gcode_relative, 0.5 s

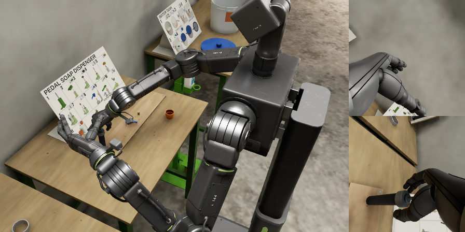R 615 101 985, 28 -19 -94, 54 84 0, 46, tips 12 10 105, 20 69 105, 5 69 106, -9 34 55, -18 33 50. L 429 367 1350, 55 -82 16, -83 -56 -6, 81, tips 13 10 103, 18 -89 104, 3 -89 105, -11 -90 102, -24 -88 86. Base. Camera -56 835 1934, 31 -68 -67, -90 -44 3

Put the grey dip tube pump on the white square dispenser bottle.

T1 G91 G1 X0.0 Y0.0 Z0.0 A0.0 B0.0 C0.0 S29.9
T1 M100 (thumb) 0.0 7.9 0.0
T1 M100 (index) 0.1 -8.6 -0.7
T1 M100 (middle) 0.0 -10.3 0.0
